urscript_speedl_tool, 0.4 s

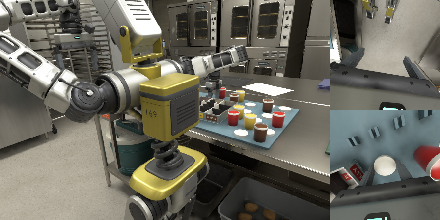R 283 440 1282, 0 100 0, 75 0 66, 58. L -309 119 756, 0 100 0, -67 0 -74, 110. Base. Camera 465, -2 36 93, 100 6 0

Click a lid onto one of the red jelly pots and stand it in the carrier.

speedl(in_tool([0.000, 0.004, -0.079, 0.00, 0.00, 0.06]), a=5) # right
rq_move(143) # right
speedl(in_tool([0.000, 0.000, 0.000, 0.00, 0.00, 0.00]), a=5) # left
rq_move(0) # left
set_base([0.000, 0.000, 0.000])
